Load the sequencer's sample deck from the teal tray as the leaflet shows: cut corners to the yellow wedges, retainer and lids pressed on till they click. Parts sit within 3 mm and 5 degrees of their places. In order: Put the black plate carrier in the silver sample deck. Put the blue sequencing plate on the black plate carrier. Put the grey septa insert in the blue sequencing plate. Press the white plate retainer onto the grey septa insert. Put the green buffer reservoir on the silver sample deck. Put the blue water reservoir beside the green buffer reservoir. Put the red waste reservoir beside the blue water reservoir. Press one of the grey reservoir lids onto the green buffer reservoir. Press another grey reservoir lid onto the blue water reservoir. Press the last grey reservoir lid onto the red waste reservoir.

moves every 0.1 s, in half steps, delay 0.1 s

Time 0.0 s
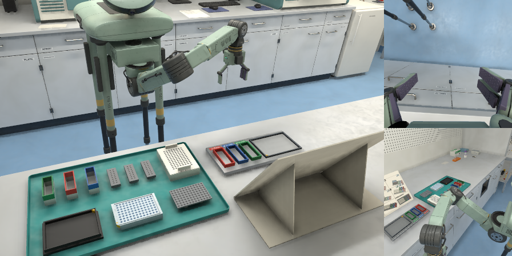C533 R554655589500600500589500546120e493615526

hold
R500494500
R500480500e500482500
R500464500e500464500
R500452500e500454500
R500450500e501454502
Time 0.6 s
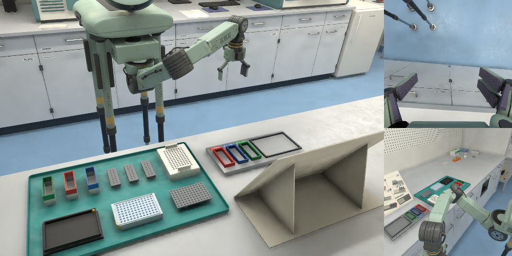C533 R554650589500600500589500546120e492611527

R500454500e500454500
R500468500e501460497
R500484500e501476497
hold
hold
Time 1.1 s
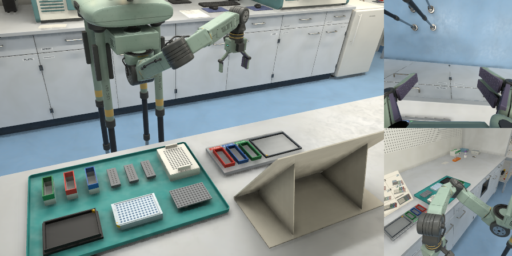C533 R554641589500600500589500546120e493601526

hold
hold
hold
B506497498
B517492495
B531486492
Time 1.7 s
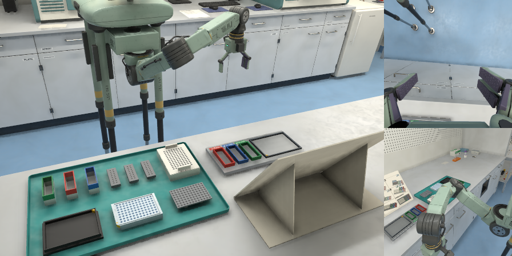C533 R554641588500600500589500545120e492601526

B542481489
B551477487
B555475485
B557474485
B554475486
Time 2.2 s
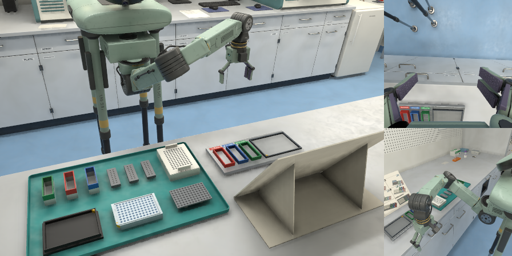C533 R552641554500600500591500541120e489601498

B548478487
B538483489
B527488492
B512494497
hold
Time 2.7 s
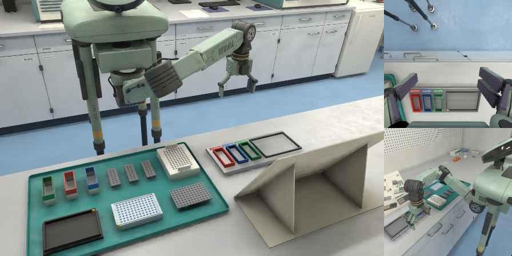C533 R550641526500600501593500538120e483601470

hold
hold
hold
hold
hold
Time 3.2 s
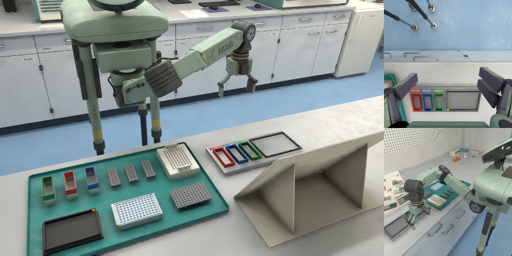C533 R550641527500600500593500538120e483601470

R495500496500506500500e499506494
R490502487500514500500e494514487
R480504475500526500500e483520477
R469504465500538500500e463510474
R458504451500554500500e439500470
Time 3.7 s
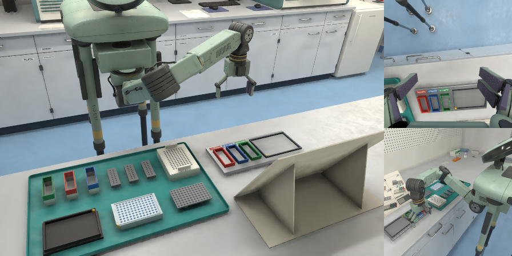C533 R547642523500600500597500525120e481604467

R446506440500568500500e432514462
R439508432501572502500e424518460
R437508426501572502500
R434508424499572503500
R434508424498572501500
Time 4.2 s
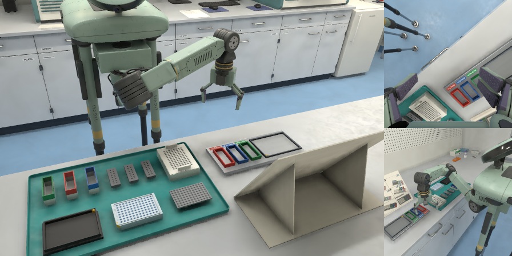C533 R532643506501600500593500464120e462606458

R435508425500574500500
R435508425501574502500
R435508425501572502500
R435508425499572503500
R435506425498572501500e414512509
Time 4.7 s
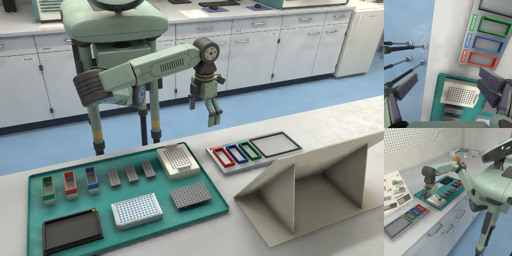C533 R514646486501600501550500414120e433604457

R435508425498572501500e420526505
R437510426500570500500e423520513
R436508424501572502500
R435506425499572503500
R436508427498572501500
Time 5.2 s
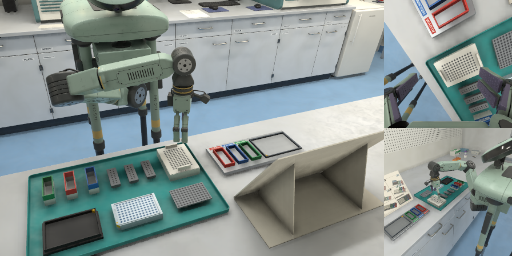C533 R497648467500600501486501401120e411608461

R435508425498572501500
R436508427500570500500
R436508427498572501500
R434508424498574501500e461508524
R434508424498572501500e467524511
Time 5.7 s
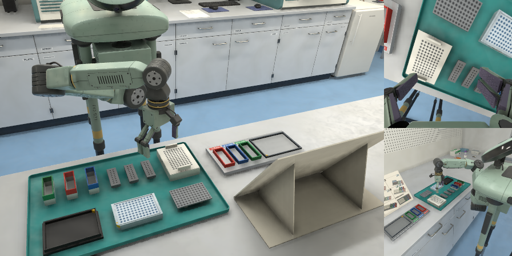C533 R479650447500600500427500431120e395606471

R436510424500572500500e472516512
R437508426500572500500e477500519
R436506427498570501500
R435508425498572501500
R435510425498572501500
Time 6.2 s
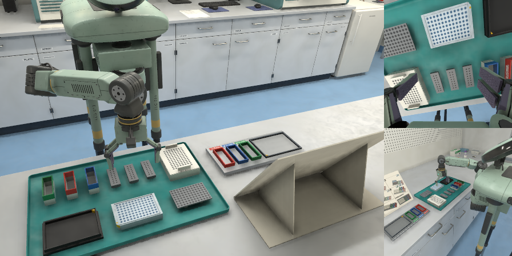C533 R462652428500600500400501491120e388609475

R435508425498572501500
R437506426498570501500e496518493
R437508426498572501500e499526484
R437510426500572500500
R436510427498570501500
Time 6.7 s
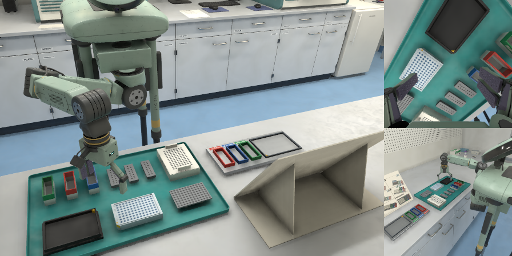C533 R444654408500600500416500555120e386610475

R437514426498570501500
R444520433498560501500
R451524444498548501500
R463526455498532501500
R473530468498520501500
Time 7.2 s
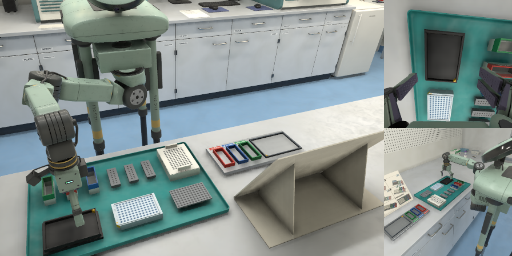C533 R429659391500600501457500590120e390612472

R486528481
R494524490
R500512496
R500506500
R500502500
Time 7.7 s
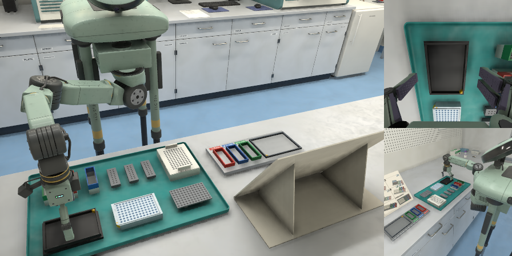C533 R426664387500600500462500593120e390615469

hold
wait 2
R504508500500500500491
R508516497
R507528496
R503532498
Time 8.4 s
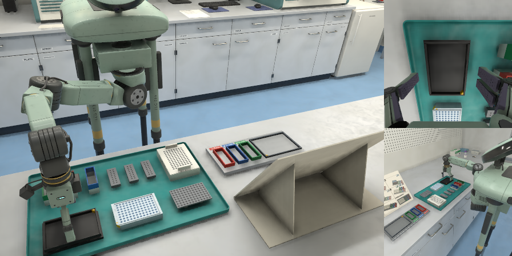C533 R427666387500600500462500593114e390616469

R500526500
R500516500
hold
hold
R498500501500500500470
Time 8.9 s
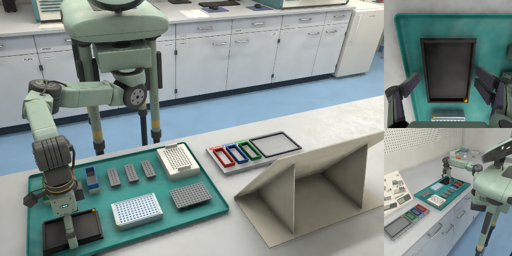C533 R427672387500600500462500593111e390619469

hold
hold
hold
hold
hold
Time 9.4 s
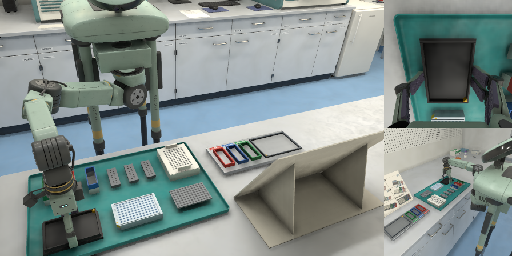C533 R427672387500600500462500593095e389619469

hold
hold
hold
hold
R500490500
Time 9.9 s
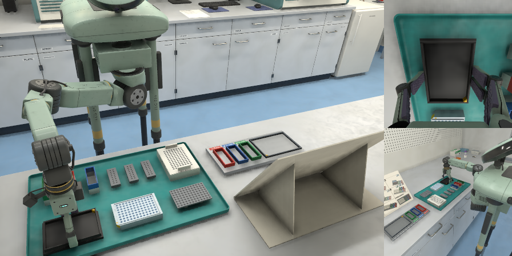C533 R427672387500600500462500593095e389619469

R503480501
R510460505
R520446513
R542446530500494500500
R566454549500488500500
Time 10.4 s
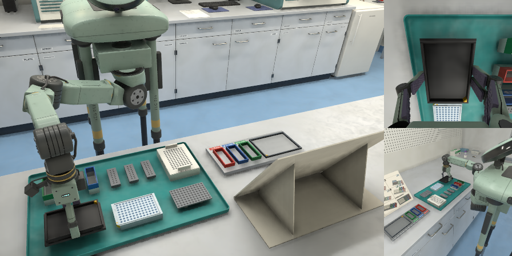C533 R430663389500600500462500592095e391615469

R579470559500478500500
R587482564502466499500
R593492567502452499500
R592496565502442499500
R594498568502436499500e517506485
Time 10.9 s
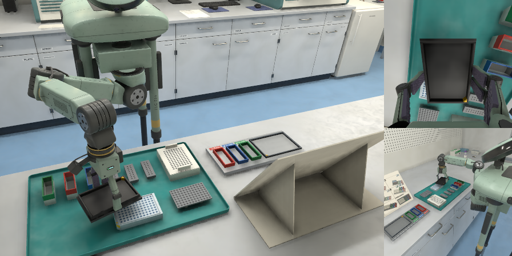C533 R452657405500600499436500577095e392609471

R591498566502438499500e521510480
R591500566502438499500
R591500566500438500500
R592500565500438500500
R591500563502438499500
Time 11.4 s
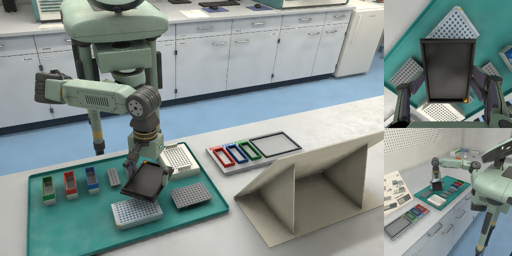C533 R477657422500600499404500529095e398610467

R591500563502438499500
R594500564500438500500
R597498565500436500500
R597500565502436499500
R592500561502440499500
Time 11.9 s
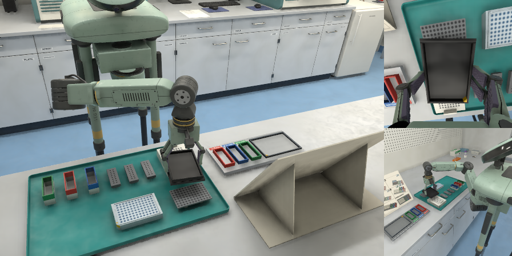C533 R502657439499600500404499471095e413611459

R594500559502440499500
R596498560499438498500
R596500560499436498500e593514482
R595500558500436500500
R596500556502438499500
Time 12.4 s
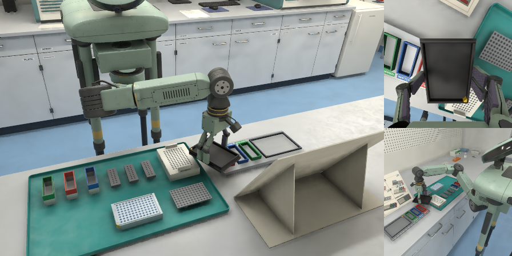C533 R527657455499600500435500424095e436613453

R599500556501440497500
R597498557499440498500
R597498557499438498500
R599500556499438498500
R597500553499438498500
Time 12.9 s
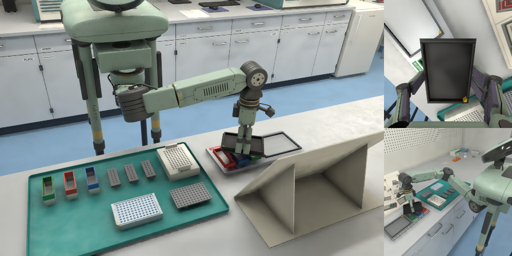C533 R553657469499600500487500401095e464615454

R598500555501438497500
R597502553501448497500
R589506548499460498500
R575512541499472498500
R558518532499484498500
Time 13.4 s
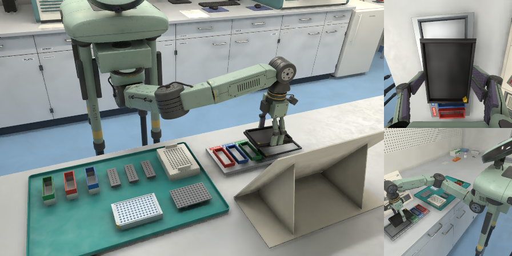C533 R578658483499600500534501406095e490618465

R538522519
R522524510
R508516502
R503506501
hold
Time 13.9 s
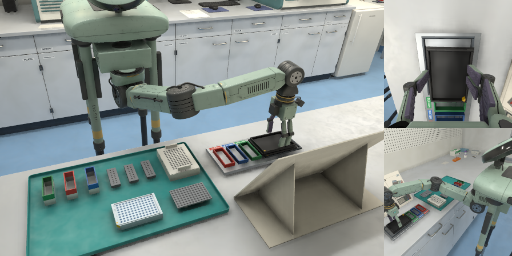C533 R585663487500600500538500408081e499621470

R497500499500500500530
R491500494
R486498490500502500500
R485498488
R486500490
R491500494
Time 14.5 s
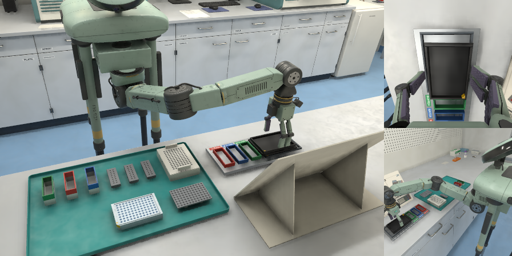C533 R583663485500600500537500407101e496621468

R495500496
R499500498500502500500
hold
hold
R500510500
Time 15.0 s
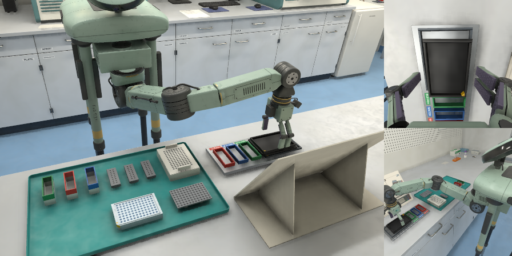C533 R582663485500600500536500407111e495621467

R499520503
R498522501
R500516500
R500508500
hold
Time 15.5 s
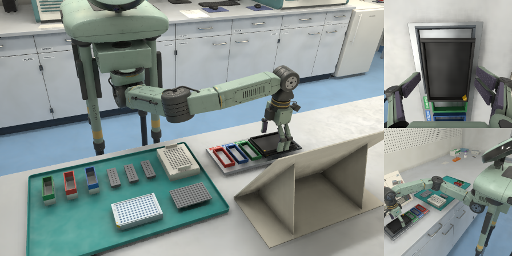C533 R581667485500600500536500407111e495622466

R500500500
R500500500500500500470
hold
hold
hold
hold
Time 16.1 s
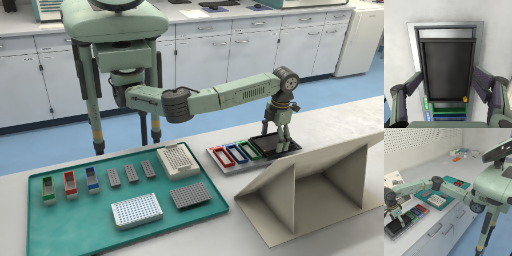C533 R581667485500600500536500407100e495623466

hold
hold
hold
hold
hold
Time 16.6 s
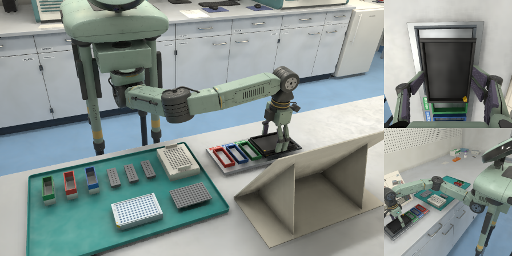C533 R581667485500600500536500407095e495622466

R501490502
R504480502
R511478507500498500500
R519486512
R516494511500498500500
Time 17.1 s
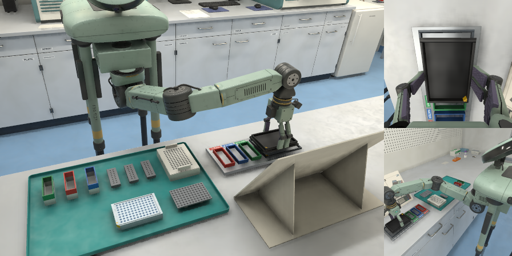C533 R583664486500600500537500407095e496621468

R510498508
hold
hold
hold
R500508500
R500516500
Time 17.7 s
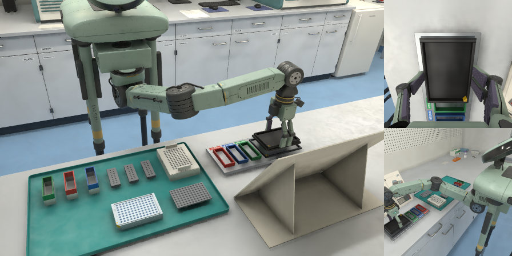C533 R585663487500600500538500407095e498621470

R500522500
R500520500
R500516500
R500512500
hold
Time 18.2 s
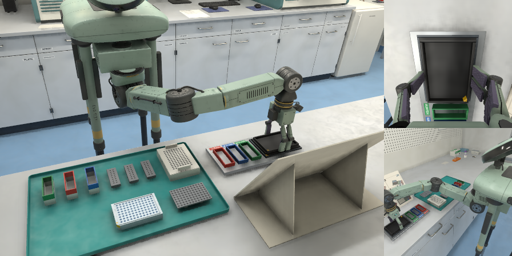C533 R585668487500600500538500407095e498623469

R500502500
hold
hold
R500502500500500500513
hold
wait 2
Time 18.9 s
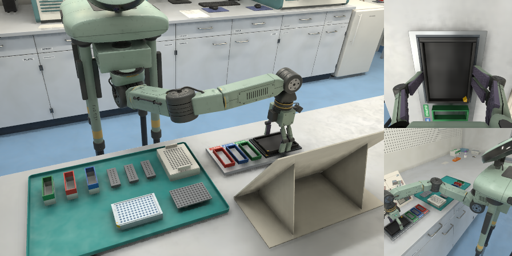C533 R585669487500600500538500407103e498623469

hold
hold
R500494500
R500482500
R489466493
R471452483
